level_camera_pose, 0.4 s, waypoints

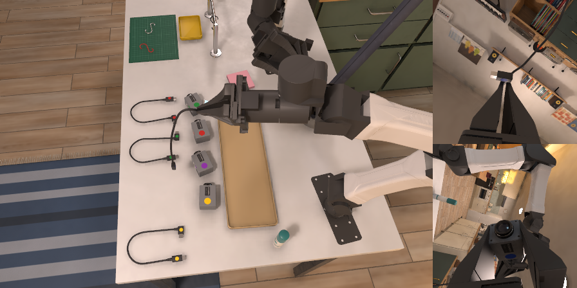R 205 574 505, 32 -2 -95, 50 -85 18, 45. L -23 509 357, -98 15 12, -5 41 -91, 6. Camera 859, 1 87 49, 100 -1 0
R551644376532498405550415518045 L494627339402515512495541409006

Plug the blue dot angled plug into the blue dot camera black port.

R552629374546477414531414540034 L515625348401499516486559420000
